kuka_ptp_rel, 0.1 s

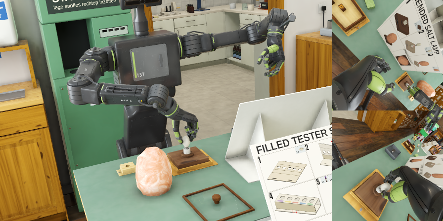R joints 82 24 -89 79 115 -64 -58, 475 -1 97, -1 0 -100, -27 96 1, 22, tips 15 28 124, 24 66 126, 7 66 126, -10 40 66, -21 39 60. L joints 105 87 -84 102 112 -85 109, 430 363 296, 21 -87 -45, -24 -49 84, 40, tips 15 -19 124, 23 -74 125, 7 -74 125, -10 -40 66, -21 -39 60. Torso joints 454. Base. Camera 1752 -447 676, -91 27 -32, 32 94 -10

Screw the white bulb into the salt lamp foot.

R: PTP_REL {A1 -0.16, A2 -1.92, A3 0.61, A4 -3.02, A5 0.82, A6 -4.12, A7 -5.51}
R: GRIP(19.8)
R: SET_thumb({thumb_x 0.0, thumb_y 6.7, thumb_z 0.2})
R: SET_index({index_x 0.1, index_y -3.6, index_z -0.5})
L: PTP_REL {A1 0.03, A2 0.00, A3 0.02, A4 0.09, A5 -0.02, A6 -0.01, A7 0.10}
L: GRIP(40.5)
